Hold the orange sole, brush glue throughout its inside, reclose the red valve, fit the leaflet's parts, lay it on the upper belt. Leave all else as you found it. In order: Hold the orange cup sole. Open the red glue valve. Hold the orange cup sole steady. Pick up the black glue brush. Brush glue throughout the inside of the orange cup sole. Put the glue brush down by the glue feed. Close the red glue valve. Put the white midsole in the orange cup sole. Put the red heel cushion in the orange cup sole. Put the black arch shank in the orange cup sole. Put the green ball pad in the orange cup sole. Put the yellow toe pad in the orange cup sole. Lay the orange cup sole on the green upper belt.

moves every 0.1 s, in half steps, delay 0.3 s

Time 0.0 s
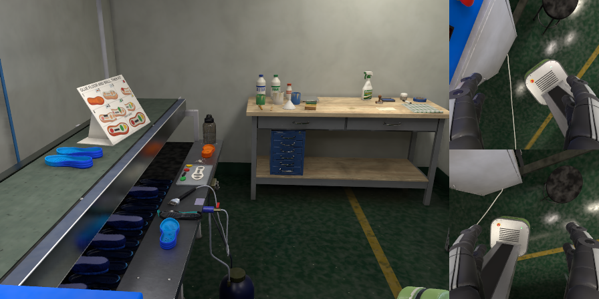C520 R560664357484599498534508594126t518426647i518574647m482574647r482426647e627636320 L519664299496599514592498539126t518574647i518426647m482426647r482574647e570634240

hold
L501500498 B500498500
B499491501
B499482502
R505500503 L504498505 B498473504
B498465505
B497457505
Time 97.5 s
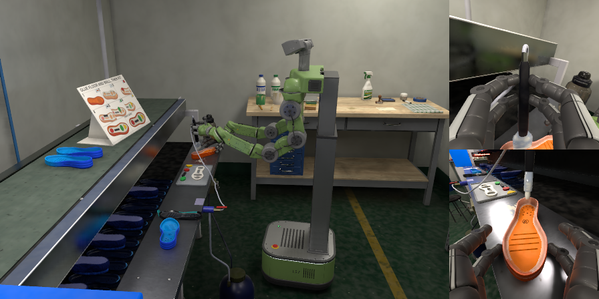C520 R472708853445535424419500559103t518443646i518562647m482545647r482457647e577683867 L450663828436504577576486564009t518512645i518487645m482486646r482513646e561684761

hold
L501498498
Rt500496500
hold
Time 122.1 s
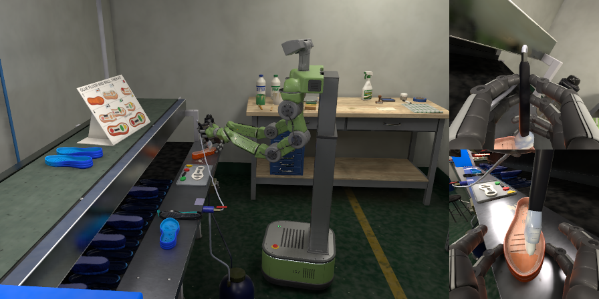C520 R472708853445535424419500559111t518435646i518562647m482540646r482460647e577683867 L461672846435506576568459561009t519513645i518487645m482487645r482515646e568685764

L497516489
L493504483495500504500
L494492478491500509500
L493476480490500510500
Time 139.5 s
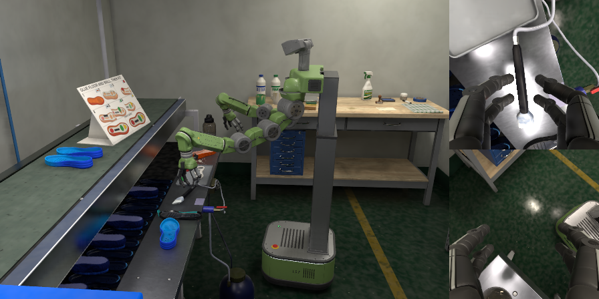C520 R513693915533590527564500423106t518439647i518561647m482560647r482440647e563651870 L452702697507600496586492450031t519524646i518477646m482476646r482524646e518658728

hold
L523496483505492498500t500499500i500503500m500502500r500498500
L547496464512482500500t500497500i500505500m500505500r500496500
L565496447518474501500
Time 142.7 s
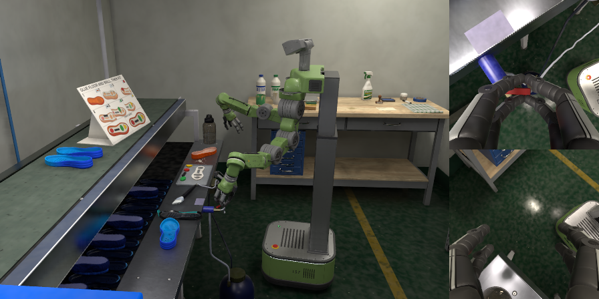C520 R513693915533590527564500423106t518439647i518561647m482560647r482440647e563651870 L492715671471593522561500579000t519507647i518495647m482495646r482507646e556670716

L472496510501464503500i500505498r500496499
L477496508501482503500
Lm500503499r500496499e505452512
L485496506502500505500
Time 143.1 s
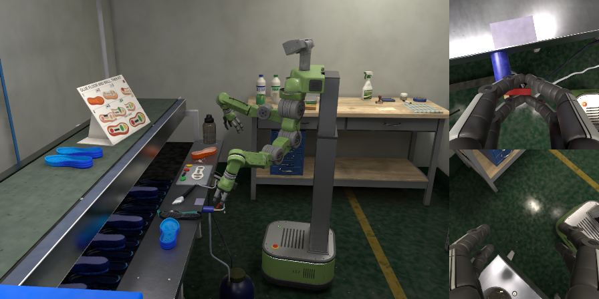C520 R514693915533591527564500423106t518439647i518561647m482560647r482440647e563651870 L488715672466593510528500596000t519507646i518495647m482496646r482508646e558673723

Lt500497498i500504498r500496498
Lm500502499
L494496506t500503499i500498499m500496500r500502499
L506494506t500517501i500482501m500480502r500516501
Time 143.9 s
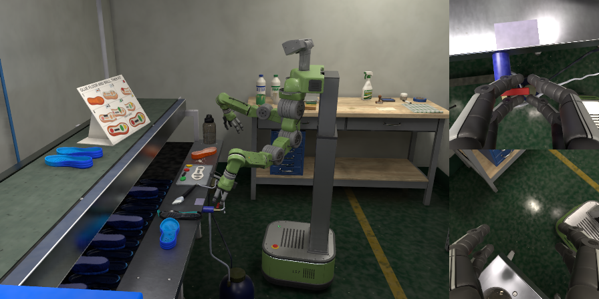C520 R513693916533590527563500423106t518439647i518561647m482560647r482440647e563651870 L488715673464593508523500597014t519517647i518487647m482489646r482516646e559674725

L503470499t500502499i500498499m500497499
Lm500503500
Lt500499500m500505500r500499500
hold
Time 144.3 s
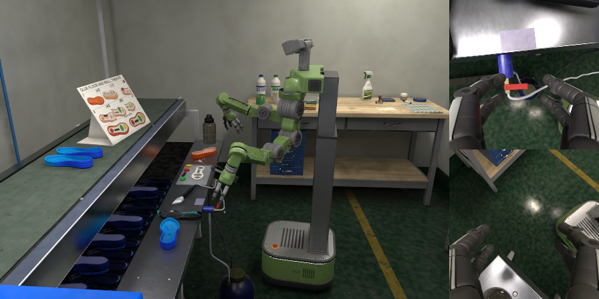C520 R513693916533590527563500423106t518439647i518561647m482560647r482440647e563651870 L489707673464593508522501597057t519537647i518463647m482459646r482537647e560671724

Li500501500m500503500
R502494501e497492501 L502492501e498496499
R502480501e497478501 L502480501m500501500e498482499
R502464501e497464501 L502464501e498466499
R504452502e497454501 L504450502e498454499
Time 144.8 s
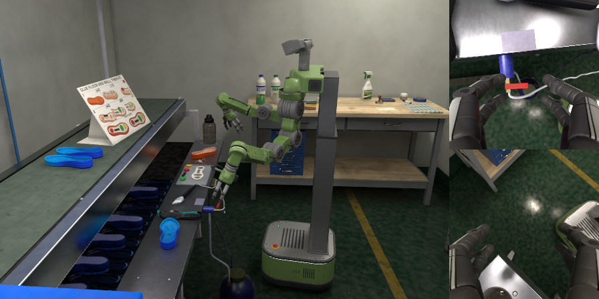C520 R513693915533590527564500423106t518439647i518561647m482560647r482440647e563651870 L489706673464593508522500597056t519536647i518464647m482463646r482536647e560670724

R504444502e497446501 L504440502e498448499
R502442501e497444501 L502440501e496448498
R503450499e497450501 L502450501e498452499
R503456499e498454499 L502454501e498454499
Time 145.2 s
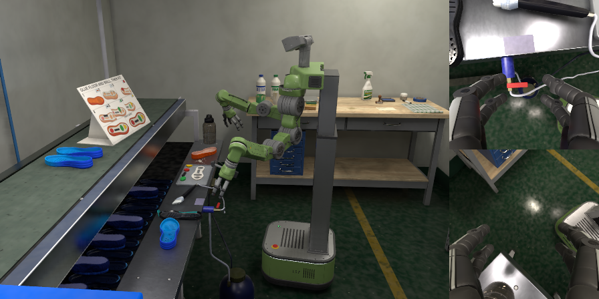C520 R513686916533590527564500423106t518439647i518561647m482560647r482440647e563644870 L489700673464593508522500597055t519536647i518464647m482464646r482536647e560664724

R502454501e497454501 L502452501e498452499
R502452501e497454501 L502450501e498452499
R504452502e497454501 L502452501e498454499
R504460502e499460502 L502460501e500458500
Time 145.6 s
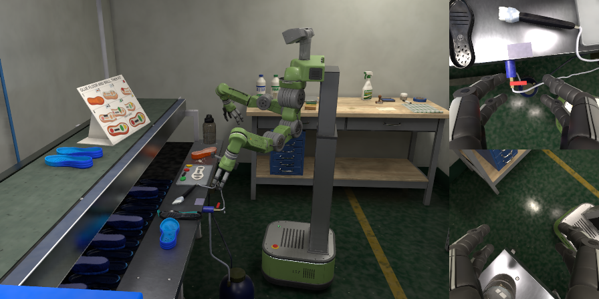C520 R513676915533590527564500423106t518439647i518561647m482560647r482440647e563633870 L489689673464593508522500597055t519536647i518464647m482464646r482536647e559654724

R504472502e497472501 L502470501e499466502
Re497488501 Le501482503
hold
hold
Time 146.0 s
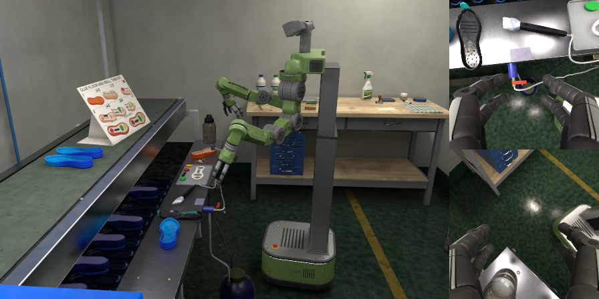C520 R513666916533591527564500423106t518439647i518561647m482560647r482440647e563624870 L489679672464593508522500597055t519536647i518464647m482464646r482536647e559644724

hold
hold
B500501500
B498508504
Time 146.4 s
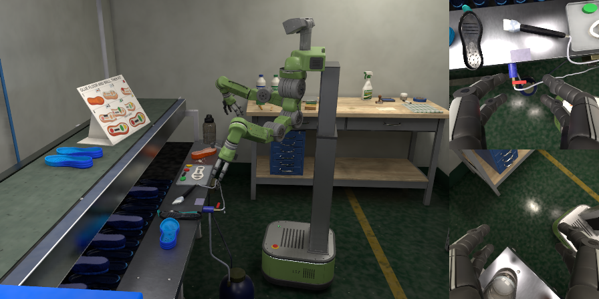C520 R513665916533590527564499423106t518439647i518561647m482560647r482440647e563623870 L489678673464593508522500597055t519536647i518464647m482464646r482536647e560642724

B495521511
B492535519
R501492485 B490546524
B488553528
B487555529
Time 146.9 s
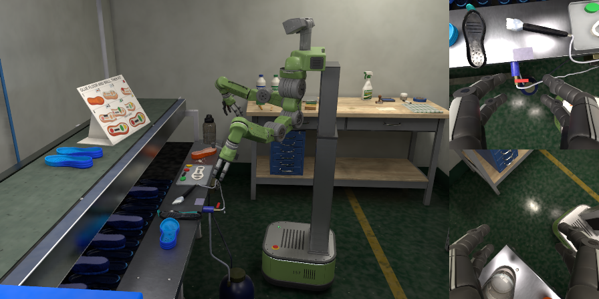C520 R512666912533591526565499424106t518439647i518561647m482560647r482440647e562623866 L491677669464593507521501598055t519536647i518464647m482464646r482536647e561642720

B488551527
B490543523
B492531517
B496518510
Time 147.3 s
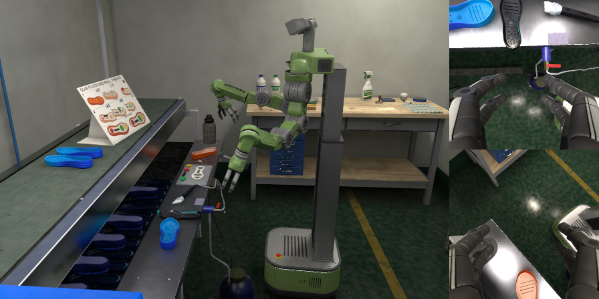C520 R503665880531590530570500429106t518439647i518561647m482560647r482440647e557622840 L501679636463593505513500599055t519536647i518464647m482464646r482536647e567642694

B499506507
B503503513
B506506527
B509512541
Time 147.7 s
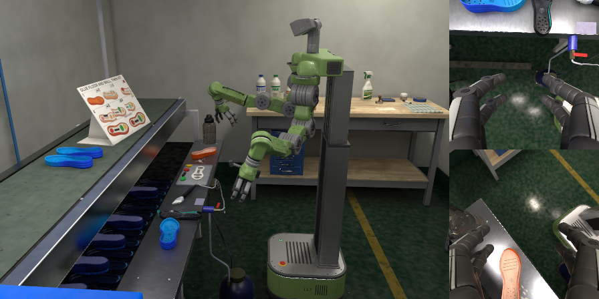C520 R500664860529590532574500432106t518439647i518561647m482560647r482440647e555623823 L510678616463593503508500600055t519536647i518464647m482464646r482536647e573642678

B510516554
B512519564
B513521571
B514522576
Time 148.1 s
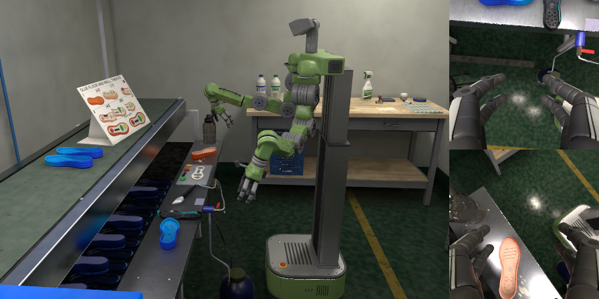C520 R491665852527591532578499438106t518439647i518561647m482560647r482440647e548623816 L518677609463593500502501600055t519536647i518464647m482464646r482536647e576642672

B514522577
B514521575
B513520571
B512518564
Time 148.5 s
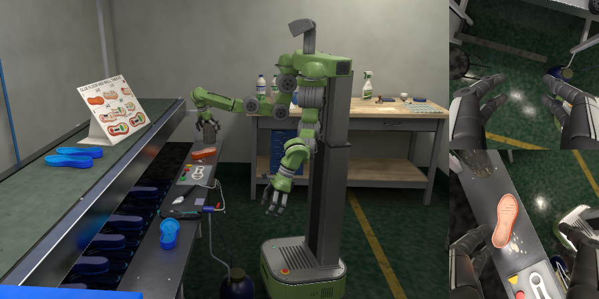C520 R469665814520590538589500455106t518439647i518561647m482560647r482440647e533623793 L544678582464593493482500598055t519536647i518464647m482464646r482536647e588642658

B510515554
B508511541
B505507527
B502503512
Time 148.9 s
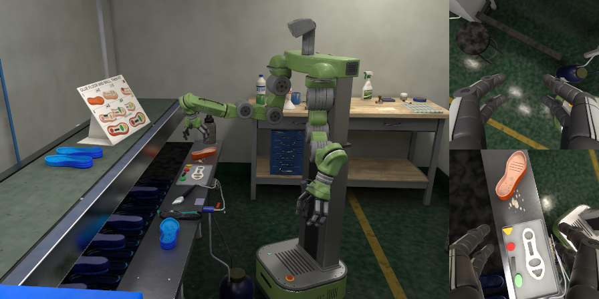C520 R455665775512590541596499474106t518439647i518561647m482560647r482440647e522622767 L576678563466593486462500592055t519536647i518464647m482464646r482536647e604642646

hold
hold
hold
hold
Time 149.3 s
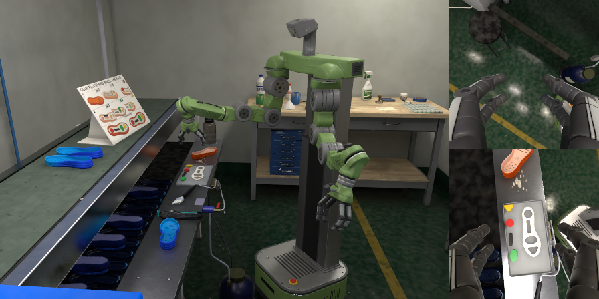C520 R452665757508590542598500482106t518439647i518561647m482560647r482440647e519623755 L591678557467593483454500589055t519536647i518464647m482464646r482536647e611642642

hold
hold
hold
hold
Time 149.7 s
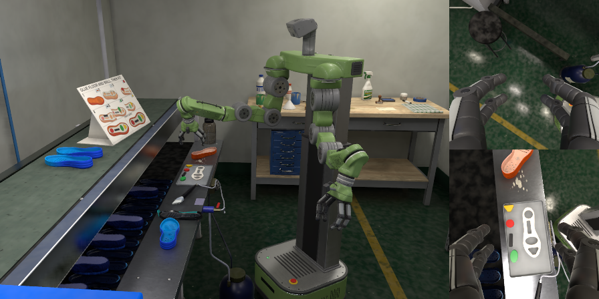C520 R452665758508591542598500482106t518439647i518561647m482560647r482440647e519623756 L591678557467593483454500589055t519536647i518464647m482464646r482536647e611642642

R501502503t500505500i500495500m500495500r500504500 L479496518501508503500
R502506501497500501500t500510500i500490500m500490500r500510500 L454496534502516508500
R503508499496500500500t500511500i500488500m500488500r500511500 L436496547503520511500
R504510500496498500500t500508500i500488500m500488500r500511500e505500503 L429494550505524512500e492504514
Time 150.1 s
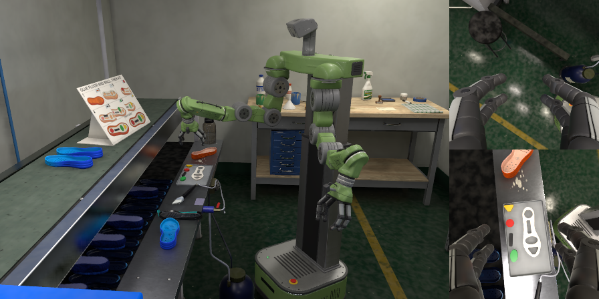C520 R452665758508590542598500482106t518439647i518561647m482560647r482440647e519623756 L591678557467593483454500589055t519536647i518464647m482464646r482536647e611642642

R503510499495498502500t500505500i500495500m500495500r500505500e507500504 L425494555507526513500e484502516
R503512499495498502500t500504500i500495500m500495500r500505500e507502504 L425494555506526515500e491500509
R504514497493500501500t500499500i500499500m500499500r500501500 L425496555504526514500
R505516498493500501500t500500501i500490499m500490499r500510499 L426496553504526514500
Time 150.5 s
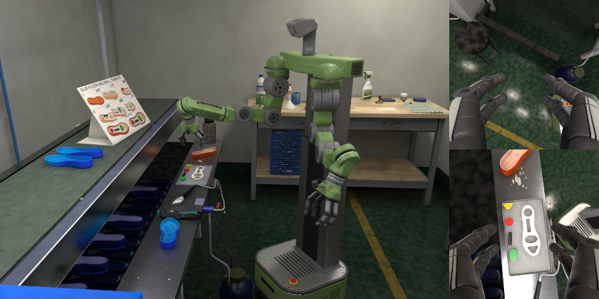C520 R452666758508591540598499482083t518450647i518549647m482549647r482450647e520623756 L578677565460591490467496594055t519536647i518464647m482464646r482536647e609642646

R505516498492498502500t500499500i500498500m500499500r500502500 L425494555507526513500
R504516497492498502500t500501500i500498500m500498500r500502500 L425494555507526513500
R504518497493498501500t500504499i500503500m500503500r500498500 L425494555506526515500
R504518497493500501500i500502500m500502500 L424494552506526515500
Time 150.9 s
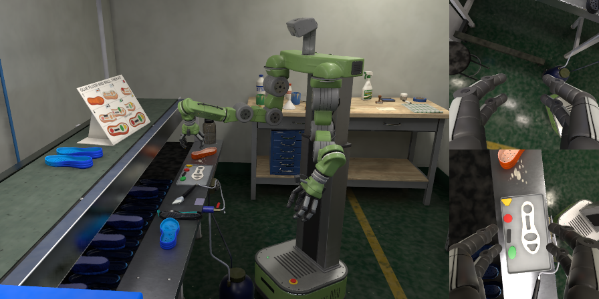C520 R453670757507593536599499483077t518452647i518544647m482544647r482455647e521624757 L562677577451587501485491598055t519536647i518464647m482464646r482536647e605643649

R504518497492500502500t500503500r500499500 L424494552504526514500
R506518497490498501500 L426496553505526512500
R506518497491498500500 L427494556507524513500
R505516496493498501500 L429494559506524515500
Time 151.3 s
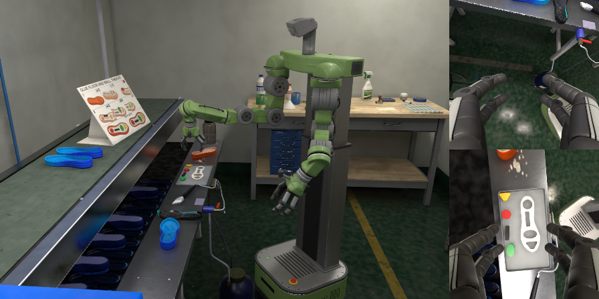C520 R453673756506595531599499484072t518455646i518543646m482543646r482457646e523627758 L546675588445582514504486599055t519536647i518464647m482464646r482536647e602642651

R504518497492498502500 L432494563504526514500
R504518497492498502500 L435496565504526514500
R505518498493500501500 L438494569504524514500e478510506
R504516497493500501500 L440496572507524513500e479510509
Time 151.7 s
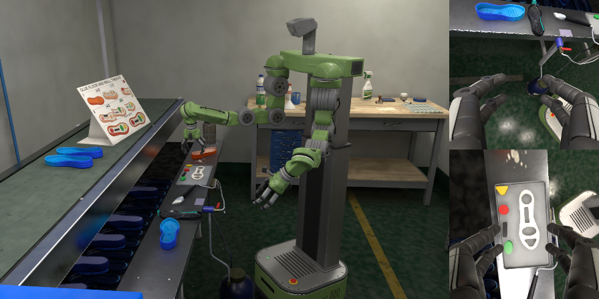C520 R454677754505597525599499485072t518456647i518544647m482544646r482456647e524630759 L530675599441576527523484596055t519536647i518464647m482464646r482536647e597642652

R505516496492498502500e501506503 L446496575507524513500e481510510
R505516496492498502500 L449494577505524512500
R506518497492498502500 L453496579505522512500
R506518497492498502500 L454496580505522512500
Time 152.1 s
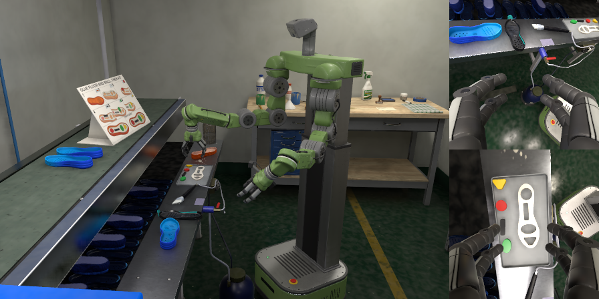C520 R455681754504598520599499486072t518456647i518544647m482544646r482456647e526633760 L517674614441570540541484590055t519536647i518464647m482464646r482536647e593644654

R506518497493498501500 L456496581505522512500
R504516497493500501500 L456496581505524512500
R504518497491500500500 L453496582505524512500
R505518496490498501500 L453494582505522512500
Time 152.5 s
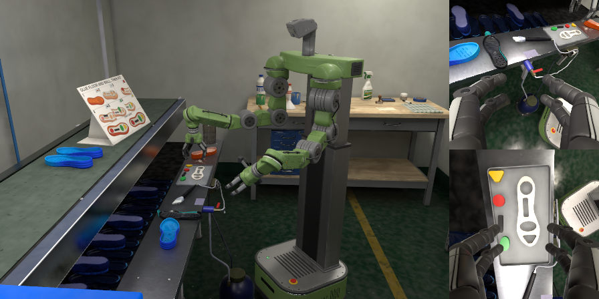C520 R455685752502599515599500488072t518456647i518544647m482544646r482456647e528635761 L506673630443564552557485581055t519536647i518464647m482464646r482536647e590645657

R505518496492498502500 L456494581505522512500
R505516496493498501500 L456494581504522514500
R505516496493498501500 L454496580504522514500
R505514496493500501500 L454496580505522512500
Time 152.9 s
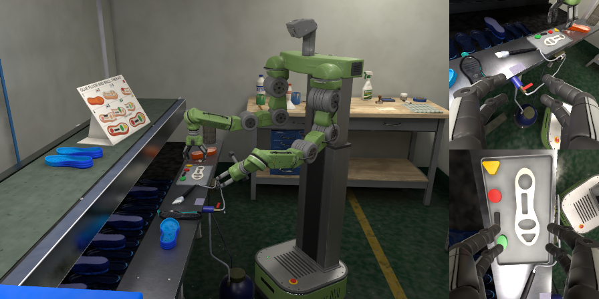C520 R456689751502600509599499489072t518456647i518544647m482544646r482456647e529638762 L496672647448558563571488570055t519536647i518464647m482464646r482536647e586646660

R505514498495500502500 L454496580505522512500
R504510497495500502500 L454494580505522512500
R504508497495498502500 L456494581505522512500
R504508497 L457494579505522512500
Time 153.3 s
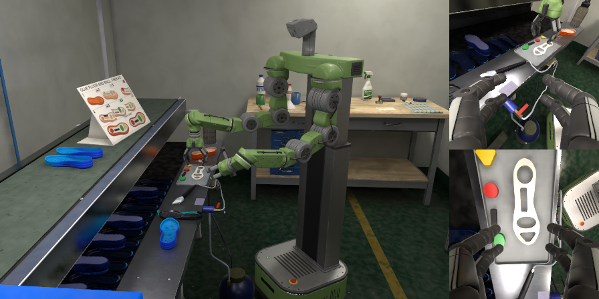C520 R456693750501600504599499490072t518456647i518544647m482544646r482456647e531640763 L487671664455552573582492557055t519536647i518464647m482464646r482536647e579646662

R503508499497500501500 L463496569503518511500
R503504499497500501500 L469496554502514508500
R503502499 L484498530
L496496511501502503500
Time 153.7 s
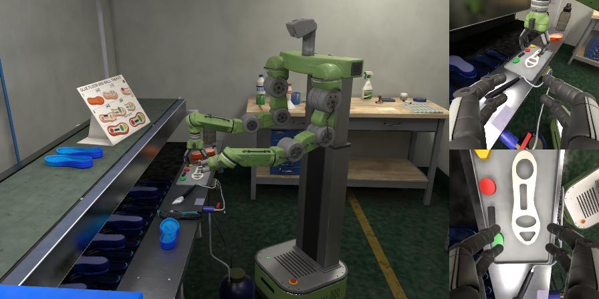C520 R457695749500600501600500490072t518456647i518544647m482544646r482456647e532641764 L477671682464546581591497542055t519536647i518464647m482464646r482536647e570645663

hold
hold
hold
L501500498
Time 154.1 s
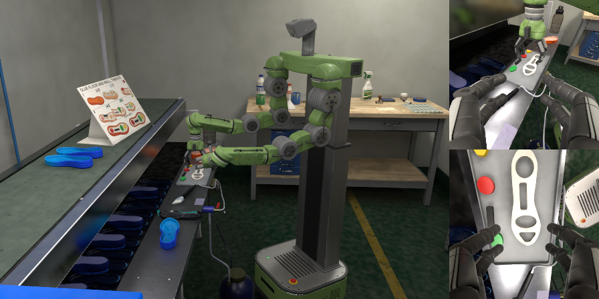C520 R456696749500600500600500490072t518456647i518544647m482544646r482456647e532642764 L473670689468544584593500536055t519536647i518464647m482464646r482536647e565643665

R503498499
R504498497
hold
hold
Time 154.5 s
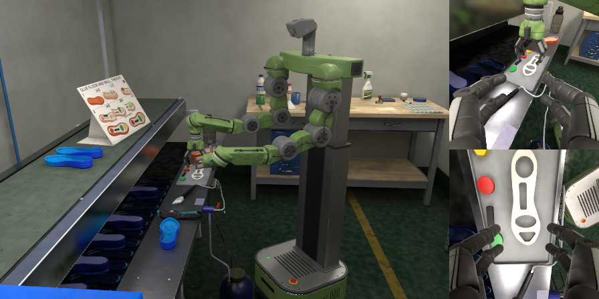C520 R457696749500600500600500490072t518456647i518544647m482544646r482456647e532642764 L473670689467543584593500536055t519536647i518464647m482464646r482536647e565643665

hold
R502518501
R502538501
R502550501
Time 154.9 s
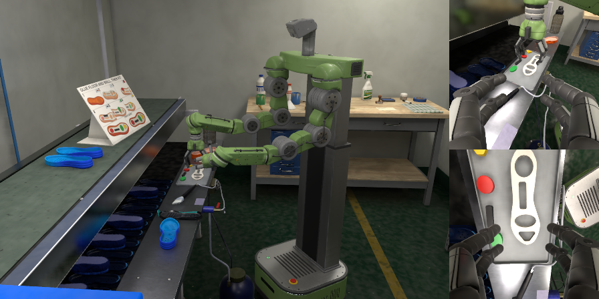C520 R457696749500600500600500490072t518456647i518544647m482544646r482456647e532642764 L473670689467543584593500536055t519536647i518464647m482464646r482536647e565643665

R502548501
R504540500
R504530500
R503522499
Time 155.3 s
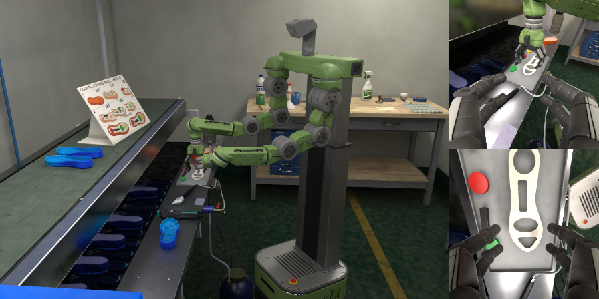C520 R457704749500600500600500490072t518456647i518544647m482544646r482456647e532645764 L473670689467544584593500536055t519536647i518464647m482464646r482536647e565643665

R503516499
R503510499
hold
R502500501
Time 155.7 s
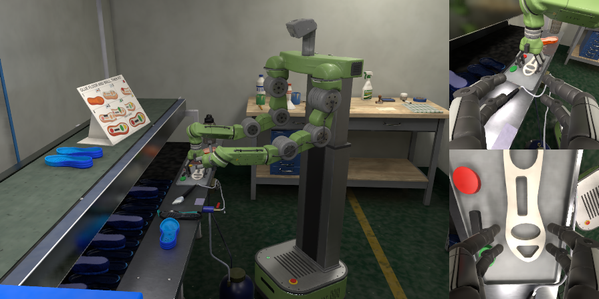C520 R457710749500600500600500490072t518456647i518544647m482544646r482456647e533648764 L473670689467544584593500536055t519536647i518464647m482464646r482536647e565643665

hold
Rt500503500i500497500m500497500r500503500
Rt500505500i500495500m500495500r500505500
Rt500505500
Rt500505500i500495500m500495500r500505500
Rt500505500i500495500m500495500r500505500
Ri500495500m500495500
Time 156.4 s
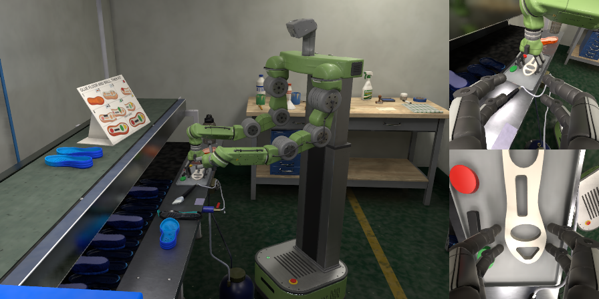C520 R457711749500600500600500490068t518459647i518543646m482542646r482458646e533648764 L473670689467543584593500536055t519536647i518464647m482464646r482536647e565643665

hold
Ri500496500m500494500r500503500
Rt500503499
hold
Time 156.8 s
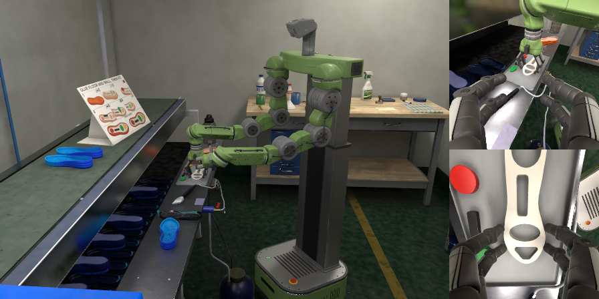C520 R457711749500600500600500490060t518463647i518538646m482539647r482463646e533648764 L473670689467543584593500536055t519536647i518464647m482464646r482536647e565643665

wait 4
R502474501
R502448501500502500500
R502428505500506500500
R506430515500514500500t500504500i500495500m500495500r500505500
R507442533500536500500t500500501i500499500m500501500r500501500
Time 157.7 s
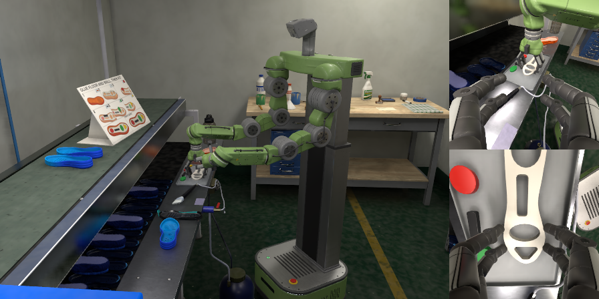C520 R457710749500600500600500490059t519463646i518538646m482538647r482463647e533648764 L473670689467543584593500536055t519536647i518464647m482464646r482536647e565643665

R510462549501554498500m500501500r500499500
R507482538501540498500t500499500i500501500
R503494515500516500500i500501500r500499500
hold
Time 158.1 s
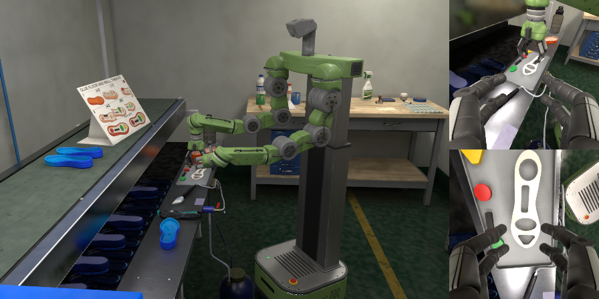C520 R457696752499600499598501478052t519466646i518534646m482533647r482467647e534642765 L473670689467543584593500536055t519536647i518464647m482464646r482536647e565643665

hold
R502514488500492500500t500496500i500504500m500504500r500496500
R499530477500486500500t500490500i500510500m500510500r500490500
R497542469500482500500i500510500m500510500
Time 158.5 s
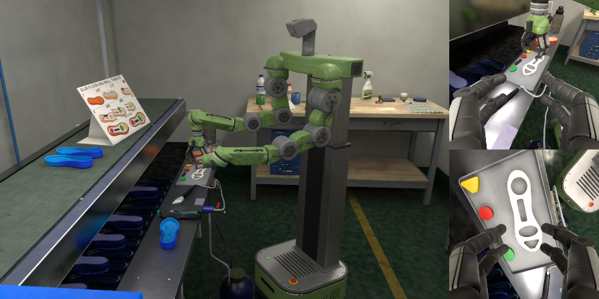C520 R458694757500600499592500460053t519465646i518534646m482534647r482465646e534640767 L473670689467544584593500536055t519536647i518464647m482464646r482536647e565643665

R498544467502482501500
R499542472502484501500
R500536484500490500500
R502526492499494502500
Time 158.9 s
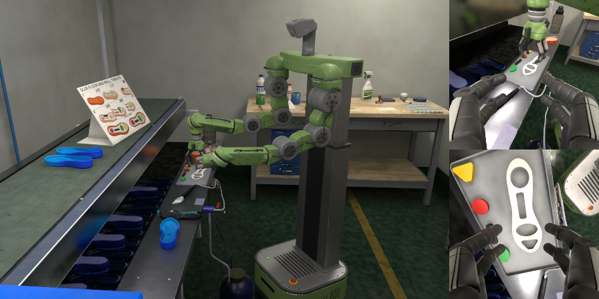C520 R457699753500600500595500468069t519457646i518542647m482542647r482458647e533643766 L473670689467544584593500536055t519536647i518464647m482464646r482536647e565643665

R504522497499498502500
R503520499
R502518501
hold
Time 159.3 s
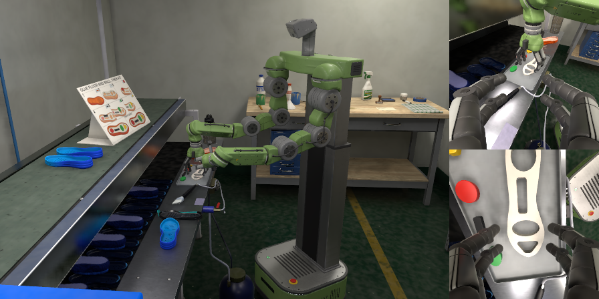C520 R457707749500600500597500476073t519455646i518545646m482545647r482456646e533646764 L472670689467544584593500536055t519536647i518464647m482464646r482536647e565643665

hold
hold
Rt500506500i500494500m500494500r500506500
Rt500511500i500489500m500489500r500510500
